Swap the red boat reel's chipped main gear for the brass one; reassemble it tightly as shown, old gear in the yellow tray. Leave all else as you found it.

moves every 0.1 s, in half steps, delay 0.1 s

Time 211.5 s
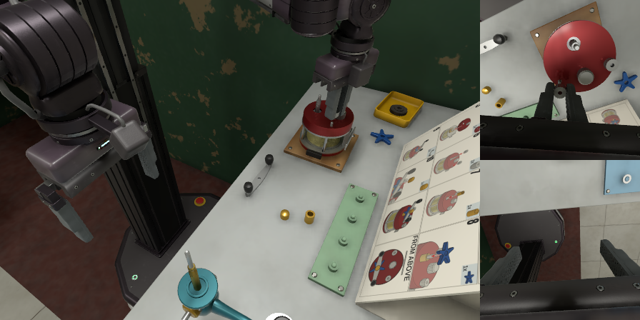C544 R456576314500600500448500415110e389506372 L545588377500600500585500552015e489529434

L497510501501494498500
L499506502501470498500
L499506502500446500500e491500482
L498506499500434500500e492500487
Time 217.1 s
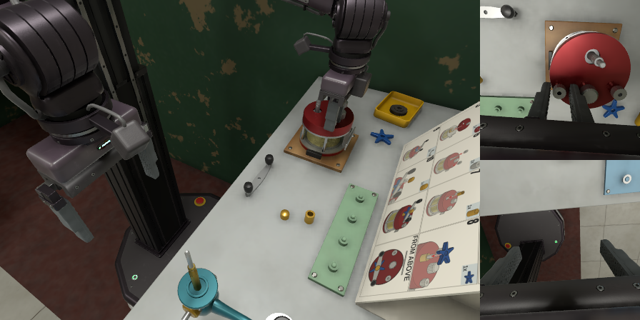C544 R456576314500600500448500415110e389506372 L545594377499600500547500588025e491528437

L497498501498388499500
L497498501498388499500
L498498499501388498500
L500498500501388498500
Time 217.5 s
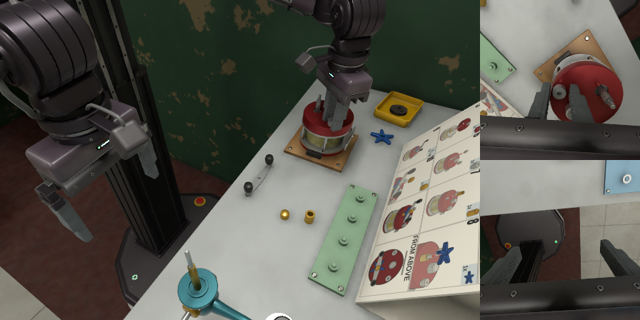C544 R456576314500600500448500415110e389506372 L545593377500600500462500592025e484528438

L499500502500388500500
L497500501500388500500
L499498502500388500500
L499498502500388500500
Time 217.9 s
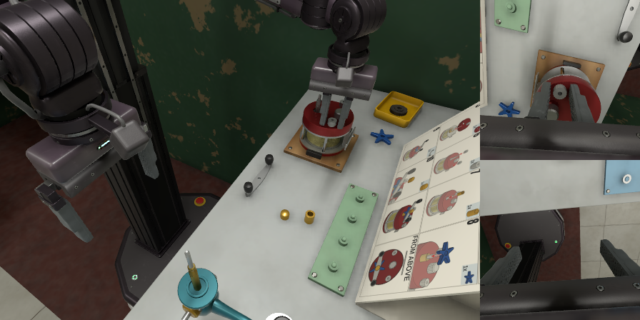C544 R456576314500600500448500415110e389506372 L545593377500600500402500520025e481528439

L498498499500386500500
L498498499501388498500
L499500502501388498500
L499500502500388500500
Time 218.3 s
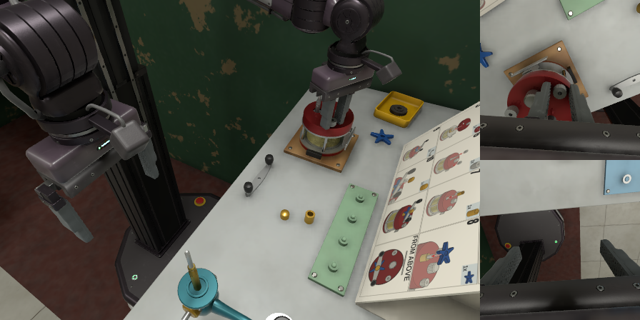C544 R456576314500600500448500415110e389506372 L545593377500600500416500446025e480528439

L498498499500388500500
L497498501500388500500
L499500502500388500500e507504475
L499498502500388500500
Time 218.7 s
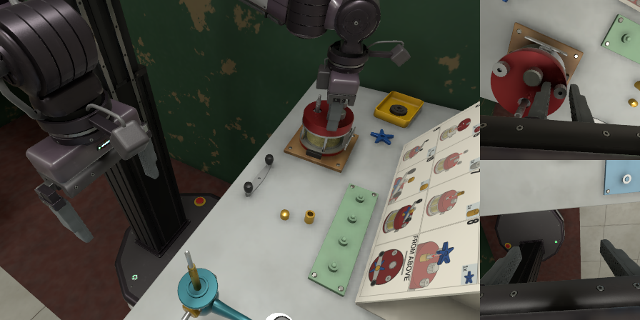C544 R456576314500600500448500415110e389506372 L545593377500600500499500400025e481529435

L498498499500388500500
L499498502500388500500
L499498502500388500500
L497500501500388500500e505500474
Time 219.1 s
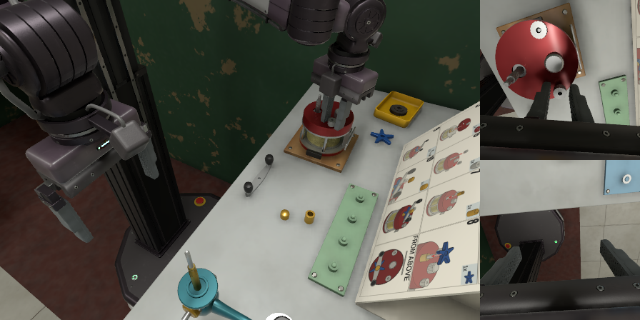C544 R456576314500600500448500415110e389506372 L545593377500600500576500435025e482529428

L497500501500388500500e504500489
L499500502500388500500e503498499
L499498502500388500500e503498499
L499498504500386500500e503500499
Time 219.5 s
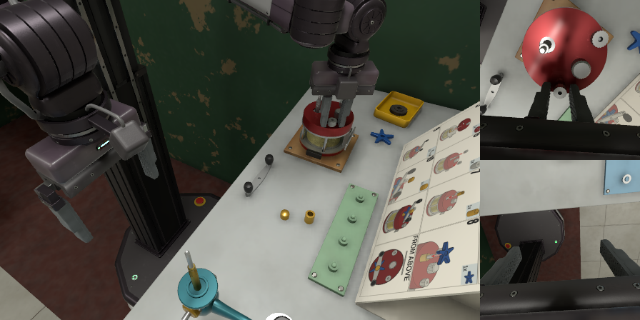C544 R456576314500600500448500415110e389506373 L545593377500600500600500506025e483529426

L500498500500386500500e501500503
L500498500500388500500e501500503
L497498501500388500500e500500500
L497498501500394500474e499500491
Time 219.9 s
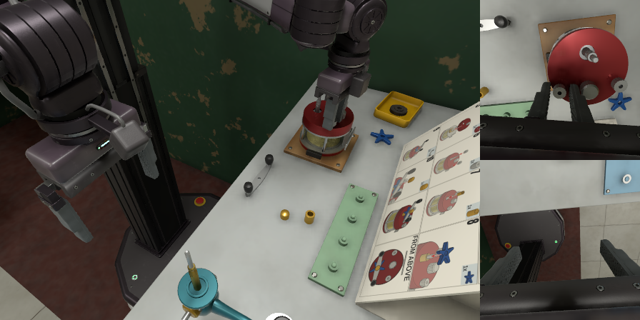C544 R456576314500600500448500415110e389506372 L545593377500600500560500580025e483528427

L499500502500434500500
hold
hold
hold
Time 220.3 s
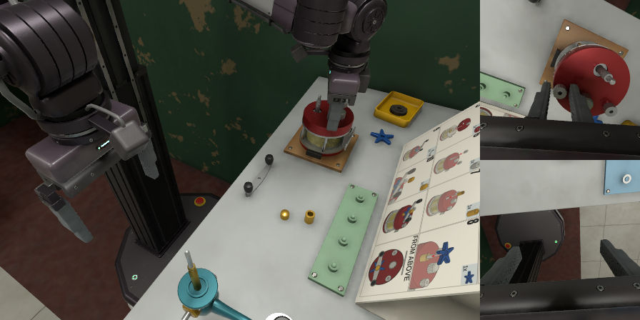C544 R456576314500600500448500415110e389506372 L545593377500600500523500597024e483528425

hold
hold
hold
L499498502500548500500
L499498502500596500500
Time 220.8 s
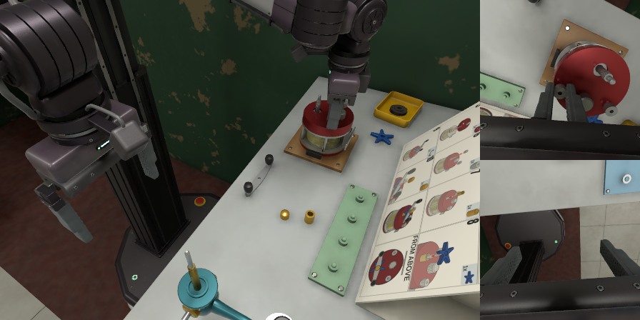C544 R456576314500600500448500415110e389506372 L545593377500600500529500596015e483528425

L499498502500612500500
L499498502500614500500
L499498502500614500500
L499498502500614500500
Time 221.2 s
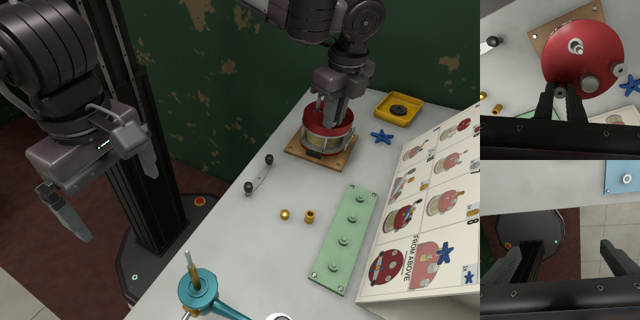C544 R456576314500600500448500415110e389506372 L545593377500600500591500541015e483529432

L499498502500614500500
L499498502500614500500
L499498502500614500500
L499498502500616500500
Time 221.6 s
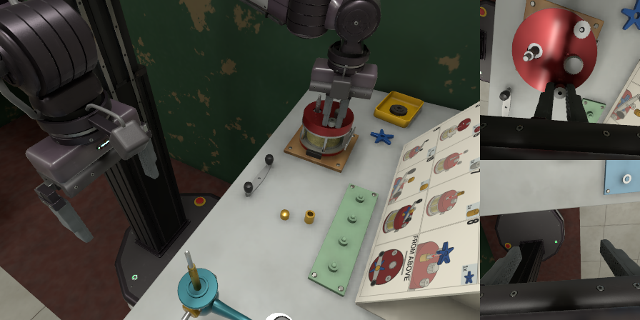C544 R456576314500600500448500415110e389506372 L545593377500600500590500456015e481528437

L499498502500614500500
L499498502500614500500
L499498502500614500500
L499500502500614500500
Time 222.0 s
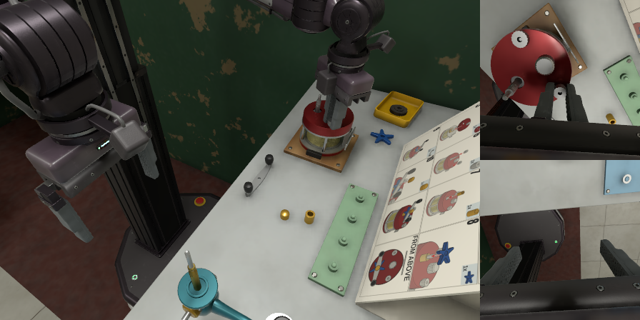C544 R456576314500600500448500415110e389506372 L545593377500600500513500401015e481528439

L499500502500614500500
L499500502500614500500
L499500502500614500500
L499500502500614500500
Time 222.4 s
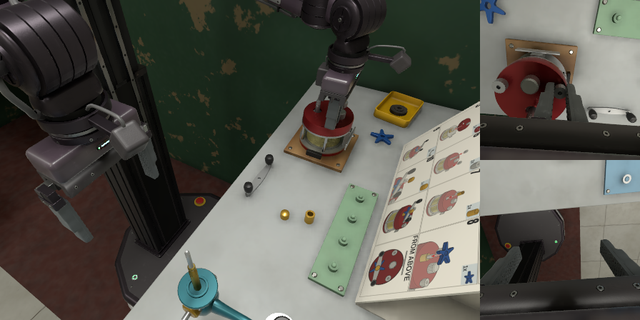C544 R456576314500600500448500415110e389506372 L545593377500600500440500420015e482528439

L499500502500614500500e525504494
L499500502500612500500
L499500502500612500500
L499500502501612498500
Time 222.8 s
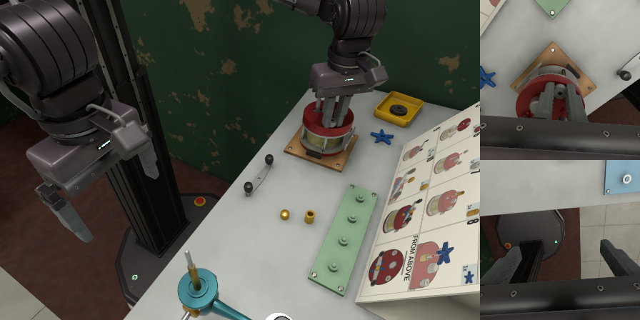C544 R456576314500600500448500415110e389506373 L545593377500600500400500506015e487529438

L499500502501614498500
L499500502500614500500
L499500502500614500500e525498502
L499500502501612498500e505500504
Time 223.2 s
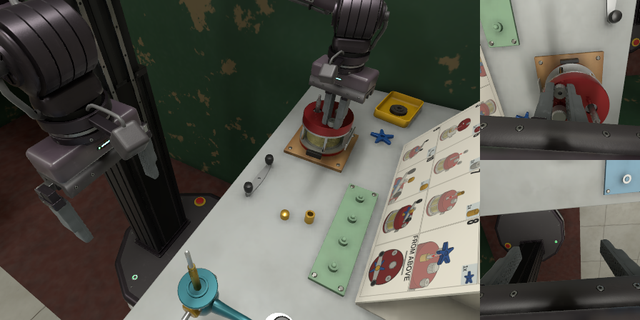C544 R456576314500600500448500415110e389506373 L545593377500600500441500581015e494528437

L499500502501612498500e503500503
L499500502500612500500e503500503
L499500502500614500500e501498503
L499500502500614500500e501500503
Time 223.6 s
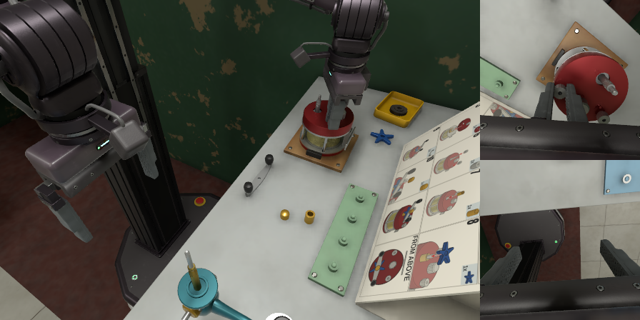C544 R456576314500600500448500415110e389506373 L545593377500600500513500599015e494528438

L499500502500612500500e501500503
L499500502500604500510e499500502
L499500502500564500500
L499500502500522500500
